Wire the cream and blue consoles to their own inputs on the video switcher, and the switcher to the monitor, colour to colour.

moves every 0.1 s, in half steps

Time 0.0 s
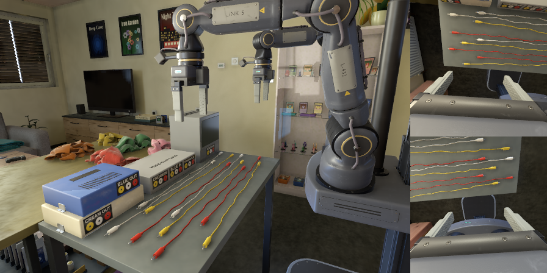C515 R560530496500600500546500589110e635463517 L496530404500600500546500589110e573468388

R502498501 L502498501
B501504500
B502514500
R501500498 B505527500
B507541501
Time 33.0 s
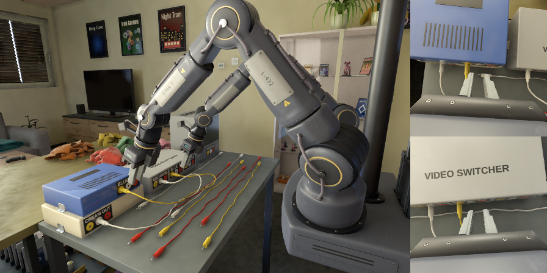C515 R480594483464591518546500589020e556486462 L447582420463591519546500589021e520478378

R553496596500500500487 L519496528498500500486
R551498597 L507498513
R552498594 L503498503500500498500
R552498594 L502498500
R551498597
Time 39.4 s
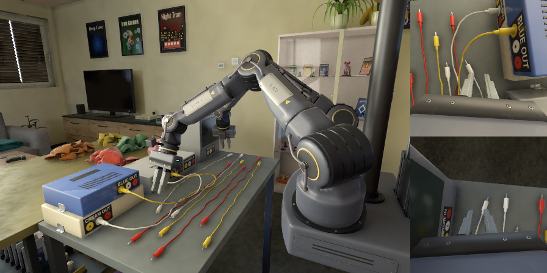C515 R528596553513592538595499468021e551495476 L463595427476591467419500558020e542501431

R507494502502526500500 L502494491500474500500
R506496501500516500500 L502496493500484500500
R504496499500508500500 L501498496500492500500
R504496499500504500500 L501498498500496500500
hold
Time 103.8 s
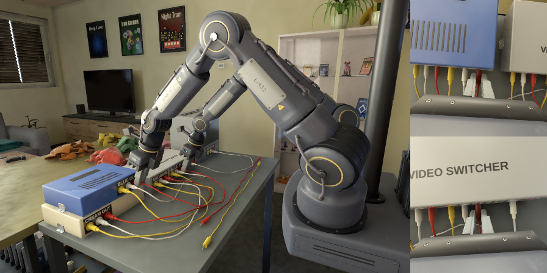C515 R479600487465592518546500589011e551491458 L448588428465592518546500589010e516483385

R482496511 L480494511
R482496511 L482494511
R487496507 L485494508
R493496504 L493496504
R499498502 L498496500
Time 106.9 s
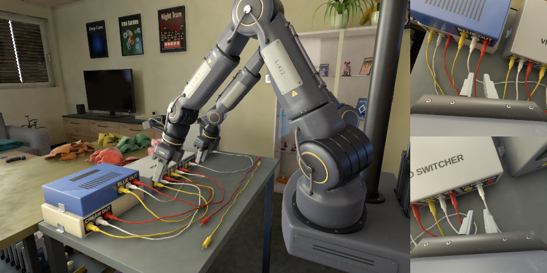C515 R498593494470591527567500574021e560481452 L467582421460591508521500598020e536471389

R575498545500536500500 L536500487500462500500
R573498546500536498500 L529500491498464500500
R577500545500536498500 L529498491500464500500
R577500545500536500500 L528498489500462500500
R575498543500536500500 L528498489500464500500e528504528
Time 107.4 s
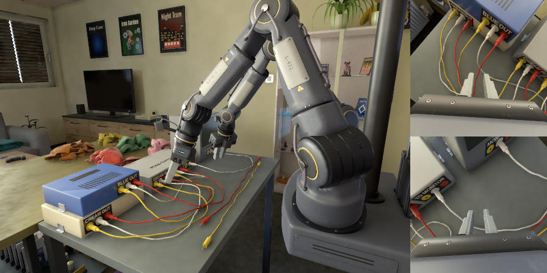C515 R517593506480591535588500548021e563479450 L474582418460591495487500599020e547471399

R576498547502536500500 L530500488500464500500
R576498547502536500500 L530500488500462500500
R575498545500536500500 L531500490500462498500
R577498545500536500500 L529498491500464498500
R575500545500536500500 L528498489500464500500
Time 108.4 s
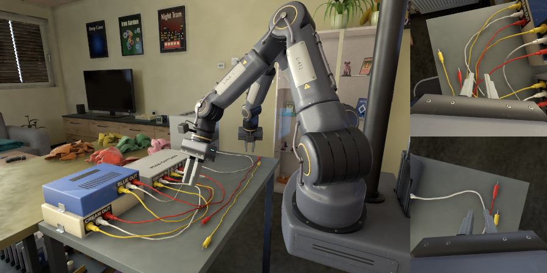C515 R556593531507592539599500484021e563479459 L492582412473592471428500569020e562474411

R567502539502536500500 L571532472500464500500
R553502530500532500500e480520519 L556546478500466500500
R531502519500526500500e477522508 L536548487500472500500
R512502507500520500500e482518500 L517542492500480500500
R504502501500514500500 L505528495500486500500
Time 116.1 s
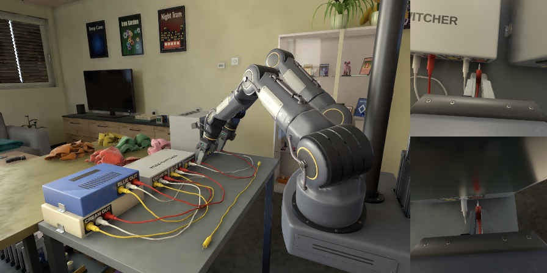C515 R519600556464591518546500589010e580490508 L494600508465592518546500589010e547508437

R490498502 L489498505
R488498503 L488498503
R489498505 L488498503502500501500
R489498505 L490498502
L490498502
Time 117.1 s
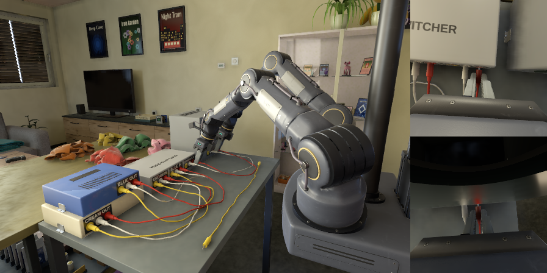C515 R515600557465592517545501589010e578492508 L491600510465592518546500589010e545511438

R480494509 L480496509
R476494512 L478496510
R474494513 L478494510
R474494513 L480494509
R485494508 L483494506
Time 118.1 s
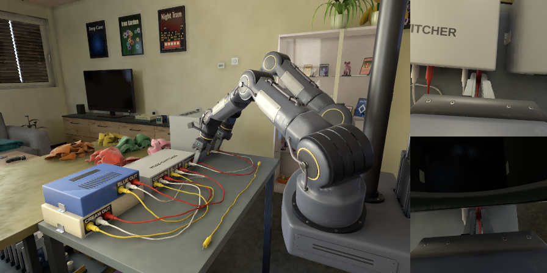C515 R514600558464592518546500589010e577492508 L490600511464592518546500589010e544512438

R500496498502500501500 L500496498
hold
R500496498502500501510 L500496498500500502510
hold
hold
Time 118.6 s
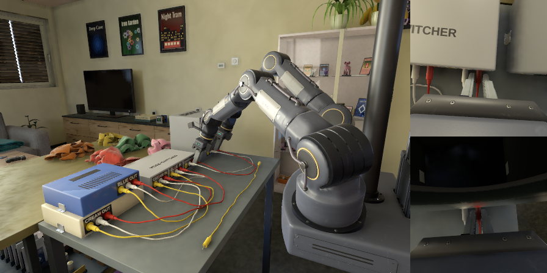C515 R514600558464591519546500589010e577492508 L490600511464591518546500589017e544511438

R500496498500500500500
hold
hold
R503498497 L501498496
R511488493500502500500 L506488490500498500500
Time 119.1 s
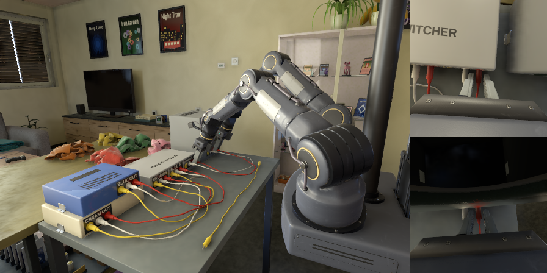C515 R514600558464591519546500589020e577492508 L490600511464591518546500589020e544511438

R521476485500504500500 L514476480500494500500
R545468464500514500500 L521468452500484500500
R566470449500524500500 L522470424500474500500
R572476441500532500500 L520478404500466500500
R565488445500534500500 L516490399500464500500
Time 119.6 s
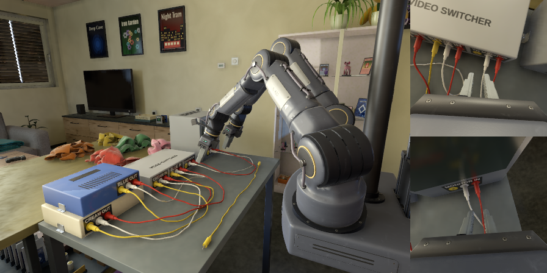C515 R528594547468591525562500578020e582481498 L495594494460591511526500597020e552498433

R547498457500536500500 L511496396500462500500
R531500474500534500500 L510498399500462500500
R524500480500534498500 L511498396500462500500
R522498480500534498500 L512498398500462500500
R520498481502534500500 L511498396498462500500
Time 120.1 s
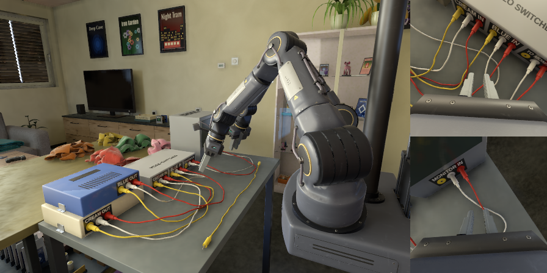C515 R536594541477591533582500558020e576476484 L497593470459591499495499600020e562488427

R522498480502534500500 L511500394498462500500
R522498480500534500500 L511498396500462500500
R522498480500534500500 L511498396500462500500
R522498480500534500500 L512498398500462500500
R524498480500536500500 L511500396498462499500
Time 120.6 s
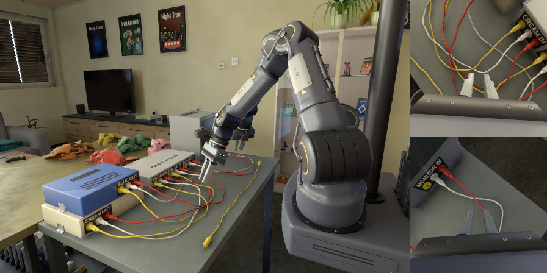C515 R542594536489591539596500527020e568477470 L500593440463591483458499591020e567483422

R522498480500534500500 L511498396498462499500
R522498480500534498500e463522441 L511500396500462500500
R522498480500534500500 L512500398500462502500
R522498480502534500500 L511498396498462500500
R522500482502534500500 L512498398498464500500
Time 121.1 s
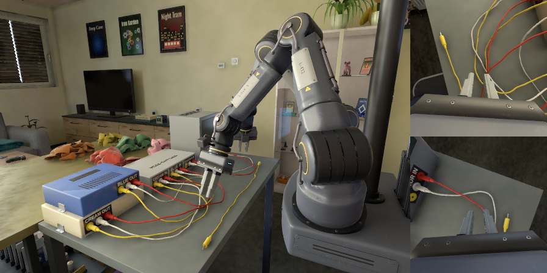C515 R547594531502591541600500495020e560482456 L503593413471591471430500571020e568479418

R525500477500534500500 L511500396500462500500
R542500463498534500500 L511500396500462500500
R560500450500534500500 L512500400500464500500
R560500450500528500500 L512500415498468500500e464488478
R549502457500522498500 L508502434498476500500e458486471
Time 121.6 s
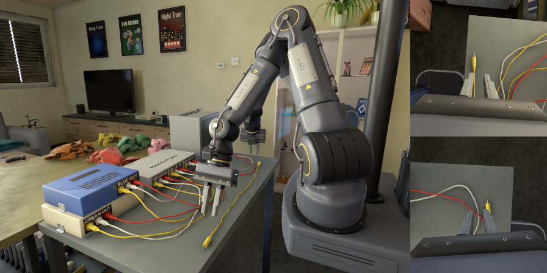C515 R558594522513591539595500469020e557485444 L506594390480591464412500547020e562476413

R534504471500516498500 L504504456500484500500e466490480
R520506483500510500500 L502504475500490500500e479498491
R511504493 L503502489e489500499
hold
R502498500
hold
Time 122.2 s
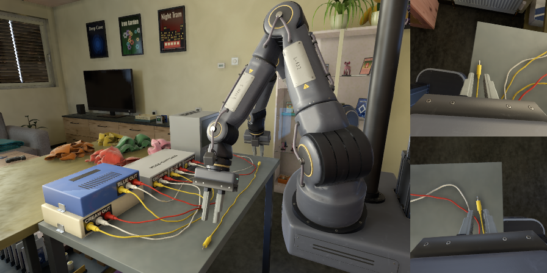C515 R563595517516591538592500461020e557485441 L506595383484591462408500540020e556474410

hold
hold
hold
L500500502
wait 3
R504508501500498500500 L501508496
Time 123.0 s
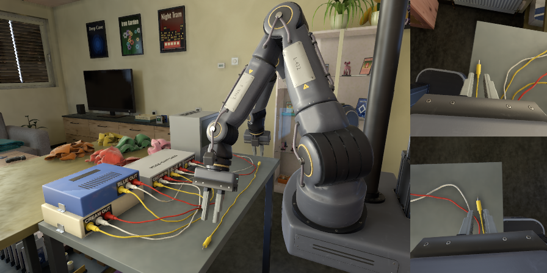C515 R563595517516591537592500461020e557485441 L506595384484591462408500540020e556474410

R505520505500494500500 L501520494
R506534509500488500500 L498534490
R509540512500488500500 L495542487502498500500
R509540512500492500500 L494542485
R507534511 L495534487
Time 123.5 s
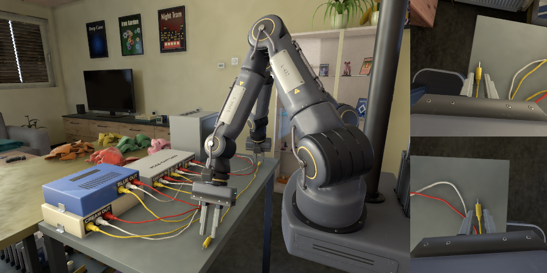C515 R565604520513591539595499468020e555486452 L505605381484591462408500539020e548480415

R504524509500498502500 L498522490
R503514505 L498514492
R502506501 L501506496
hold
R502498500
R502498500500500500479 L501498498500500500479
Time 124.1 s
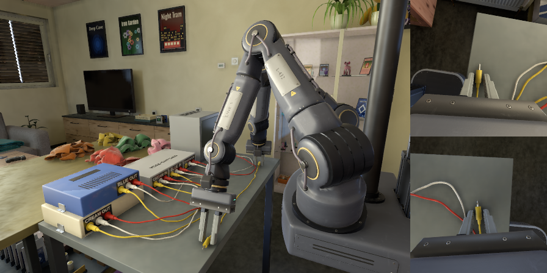C515 R565607522512591539595500469020e554487458 L504607380484591463408500539020e544483417

hold
hold
L500500500
hold
hold
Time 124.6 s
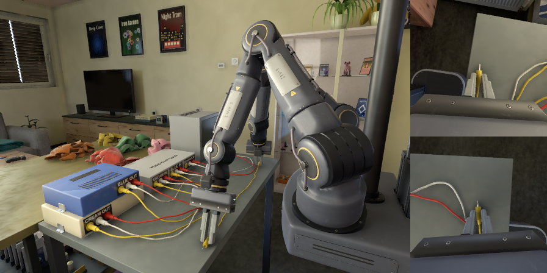C515 R565607522513591539595500469010e554487458 L504607380484591462408500539010e544483417

hold
hold
R499484496 L501486504500502500500
R490468492500496500500 L497468513500506500500
R471446491500486500500 L479448532500516500500
R450436496500478500500 L459436551500526500500
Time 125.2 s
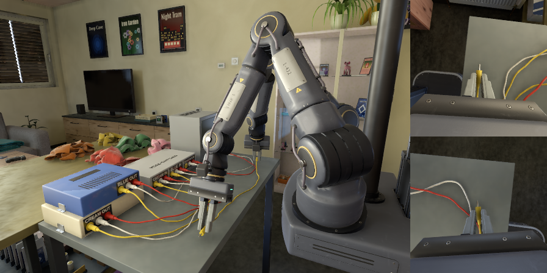C515 R561600520510591539597500475010e557484451 L501600385482591464411500546010e549479414

R435436502500472500500 L441438562500532500500
R426444508500468500500 L430446567500536500500
R429456511500468500500 L428456567500538500500
R431462513500466500500 L429458573500540502500
R434466514500466500500 L440464581500540502500
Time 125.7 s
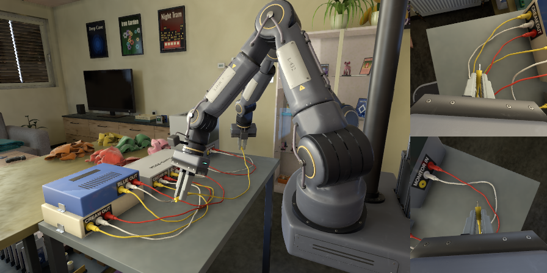C515 R542587523499592540600499505010e563479446 L483587403470591472432500573010e551474407

R433466521500466502500 L450466591500538502500
R442474523500468502500 L473474597500538500500
R450480525500468500500 L492482601500538500500
R463486526502466500500 L510488607502538500500e504506509
R477492522500466502500 L524494607502538500500e507506513
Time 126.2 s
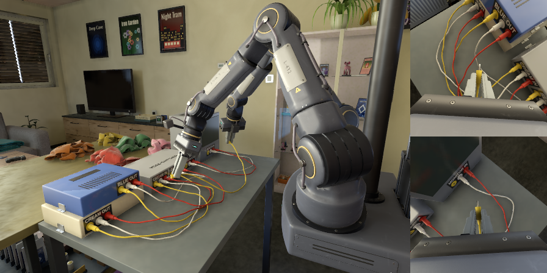C515 R529582529488591539595499532010e567476455 L478582427463591483458500591010e550475409

R488496511500468502500 L534496605500538502500e513508517
R497498503500468500500 L536498604500540502500e513510519
R501498498500468500500 L536500602500540500500
R501498498500468500500 L538500602502538500500
R502500500500468500500 L537498600502536500500
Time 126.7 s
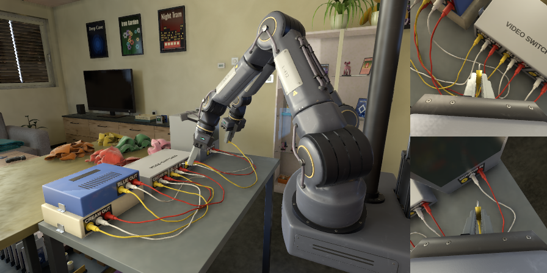C515 R528581530477591533581500559010e575472468 L488582456459591497493501600010e553478414

R500500502500468500500 L537500600502538500500
R490502511500466500500 L536502602500538500500
R481508521500466500500 L531508600500538500500
R472524530500468500500 L522524598502538500500
R466540531499470502500 L512542590502538500500
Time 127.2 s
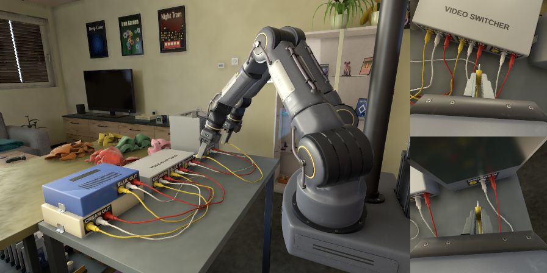C515 R523586536467592524558499582010e581473483 L496585485461591512531500595010e552485422

R465560527499472502500 L493562564500532500500
R466568521500478500500 L476570537502524500500
R465560517502488500500 L466560521502516500500
R464540513 L465540515
R474520511500498502500 L474520511
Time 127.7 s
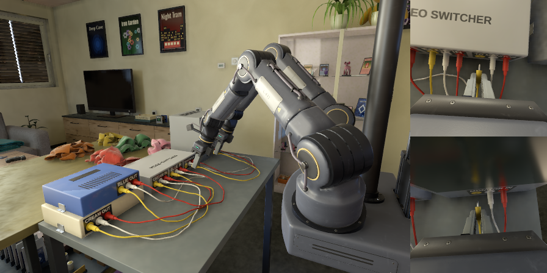C515 R513600541464591519546500589010e574485497 L489600494464591518545500589010e542498429

R483506508 L483508506
R492498502 L493498504
R498498499 L498498499
hold
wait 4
L501496496
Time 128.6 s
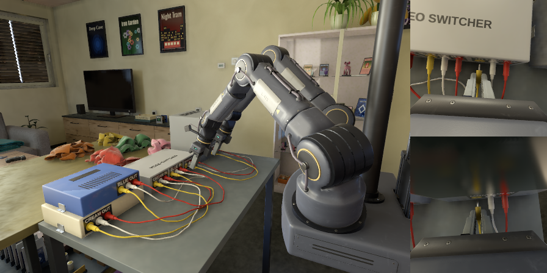C515 R512601542464591519546500589010e573487499 L488601495464591518545500589010e540500430

hold
hold
hold
R496496499 L496500501
R492496500 L492500502500502500500
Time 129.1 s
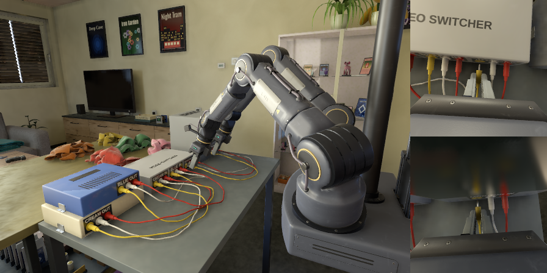C515 R511600543464591519546500589010e573487499 L487600496464591518545500589010e540500430

R488498503 L488500503
R488498503 L489498505
R488498503 L489498505
R489496505 L489498505
L492498502
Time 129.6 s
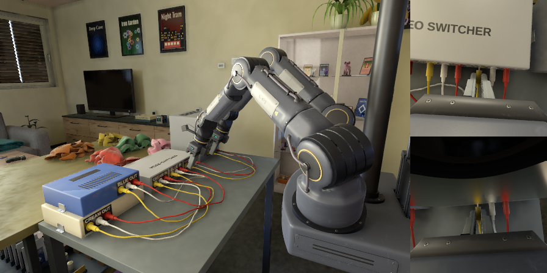C515 R508601544464592518546500589010e571489499 L484601497464592518546500589010e538502430

hold
hold
R490496502 L492498502
R483496506 L485496506
R480494509 L482496509
R480494509502500501500 L480494509
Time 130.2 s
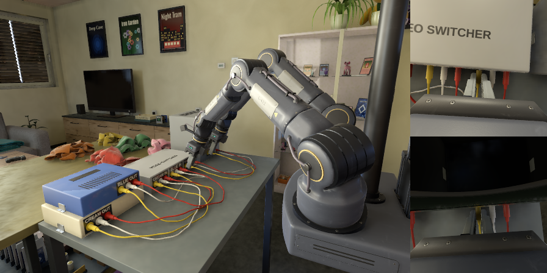C515 R507601544465592518546500589010e569490499 L483600497465592518546501589010e536504430

R482494509 L482494509
R480494509
R485494506 L485496508
R493496504 L493496504
R498496500 L498498500
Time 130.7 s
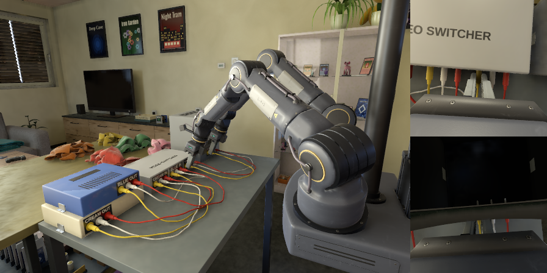C515 R507601545466592518546500589010e569491498 L483600498465592517546501589010e536504430

R501498498 L501498498
L501498498
L501498498
hold
hold
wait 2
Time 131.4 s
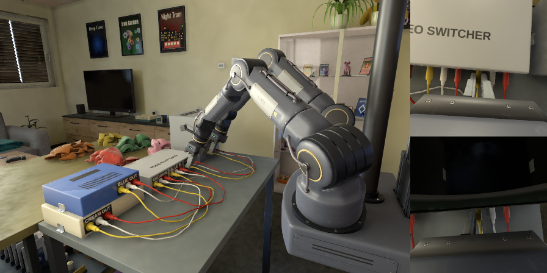C515 R507601545464592519546500589010e569490498 L483600498464591518546500589010e537503430

L503498497
hold
hold
R501498498500500500510 L503498497500500500510
hold
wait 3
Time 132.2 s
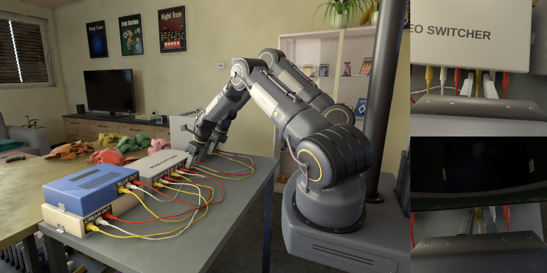C515 R507601545464592519546500589020e570490498 L483600498464591518546500589020e537503430

hold
R503490495 L503492497
R509478494 L509480494
R524456490500500500540e520468481 L520458483500500500540
R544436485500500500540 L535436467500500500540
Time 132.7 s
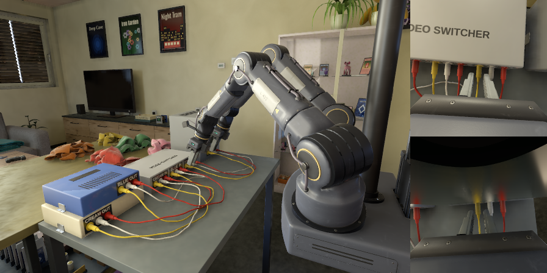C515 R510596544464592518546500589020e572486496 L485596496464591518546500589020e539499428

R561428479500500502540 L543430450502500500540
R573434478500500500540 L550436436500500500540
R571450480500500500540 L548450435500500500540
R560462485500500500540 L541462442500500500535
R543474489500500498532 L527474458
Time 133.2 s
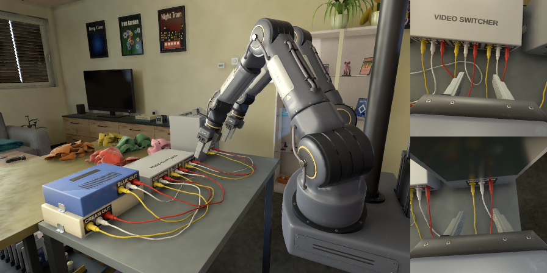C515 R526581539463591519546500589060e590473490 L497581482464591519546500589060e549480415

R527482493 L518484473
R515490494 L508490484
L504496491
hold
hold
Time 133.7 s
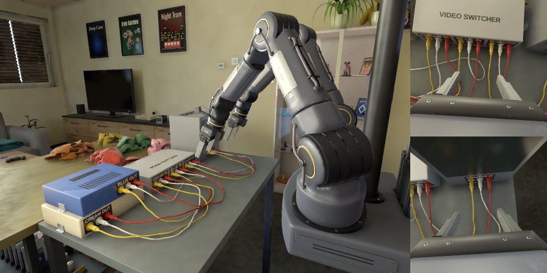C515 R530579538464592518546500589079e593471489 L499579478464591519546500589079e550477412

hold
hold
hold
hold
hold
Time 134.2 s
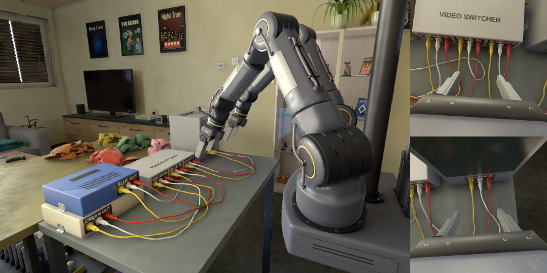C515 R530579538464592518546500589079e593471489 L499579478464591519546500589079e550477412

L500498498
hold
hold
hold
hold
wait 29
done
